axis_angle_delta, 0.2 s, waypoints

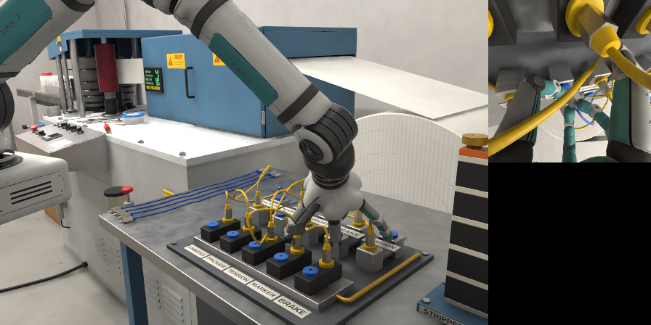R 418 -522 871, 58 12 -80, 75 31 59, 20, tips 0 -17 132, 89 -29 145, 12 15 133, -12 15 133, -89 -29 145. Base. Camera -289 -756 1189, 82 50 -26, 51 -86 -3

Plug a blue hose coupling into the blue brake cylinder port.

position: -0.2 0.0 -0.3; rotation: 0.94 0.05 -0.35 0.2; gripper: 0.6; thumb: 0.0 0.5 -0.4; index: 0.0 0.0 0.0; middle: -0.4 -0.4 -0.3; ring: 0.4 -0.5 -0.3; little: 0.0 0.0 0.0
base: 0.0 0.0 0.0
